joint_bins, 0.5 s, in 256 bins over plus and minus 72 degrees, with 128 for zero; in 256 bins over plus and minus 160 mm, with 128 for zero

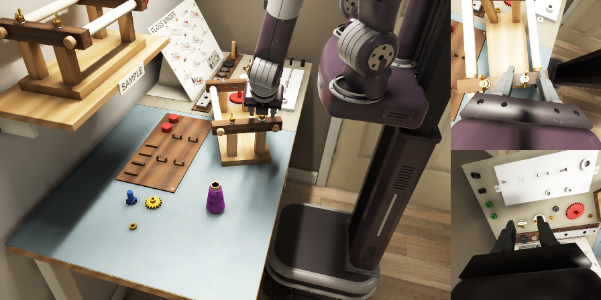R joints 29 -2 49 97 -1 37 -28, 338 -348 199, -1 -1 -100, 1 100 -1, 45. L joints 29 3 50 116 55 41 16, 288 179 162, 7 -57 -82, -99 -12 0, 47. Torso joints 740. Base. Camera 177 1026 700, 19 -76 -63, -97 -26 1

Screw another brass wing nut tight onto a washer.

128 128 128 128 128 128 128 123 100 125 111 145 114 95 167 127 128 128 128 128
